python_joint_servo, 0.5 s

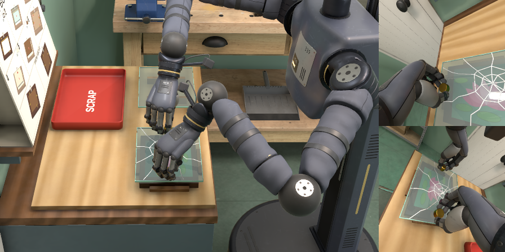R joints 98 24 -100 100 -93 46 -165, 506 55 69, 0 0 -100, 43 90 0, 17, tips 15 31 124, 22 64 126, 4 62 125, -12 59 122, -28 60 109. L joints 57 46 -50 120 38 -104 71, 532 228 69, 1 0 -100, -94 -35 -1, 17, tips 14 -31 124, 21 -63 125, 3 -62 125, -12 -59 122, -27 -61 109. Torso joints 585. Base. Camera 754 1415 1092, -18 -79 -59, -98 20 3
right.servo_j([1.702, 0.410, -1.738, 1.745, -1.628, 0.807, -2.879])
right.gripper.move(0.017)
right.move_thumb(0.015, 0.031, 0.124)
right.move_index(0.022, 0.064, 0.126)
right.move_middle(0.004, 0.062, 0.125)
right.move_ring(-0.012, 0.059, 0.122)
right.move_little(-0.028, 0.060, 0.109)
left.servo_j([0.988, 0.802, -0.867, 2.086, 0.661, -1.819, 1.231])
left.gripper.move(0.017)
left.move_thumb(0.014, -0.031, 0.124)
left.move_index(0.021, -0.063, 0.125)
left.move_middle(0.003, -0.062, 0.125)
left.move_ring(-0.012, -0.059, 0.122)
left.move_little(-0.027, -0.061, 0.109)
torso.move(0.585)
base.move(0.000, 0.000, 0.000)

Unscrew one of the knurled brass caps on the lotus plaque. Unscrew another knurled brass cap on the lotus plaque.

right.servo_j([1.740, 0.335, -1.767, 1.863, -2.047, 1.069, -1.974])
right.gripper.move(0.023)
right.move_thumb(0.015, 0.029, 0.124)
right.move_index(0.022, 0.067, 0.126)
right.move_middle(0.003, 0.064, 0.124)
right.move_ring(-0.012, 0.063, 0.122)
right.move_little(-0.028, 0.064, 0.109)
left.servo_j([0.939, 0.958, -0.795, 2.049, 0.963, -1.418, 0.643])
left.gripper.move(0.023)
left.move_thumb(0.014, -0.029, 0.123)
left.move_index(0.021, -0.067, 0.125)
left.move_middle(0.003, -0.066, 0.125)
left.move_ring(-0.013, -0.064, 0.122)
left.move_little(-0.027, -0.065, 0.109)
torso.move(0.587)
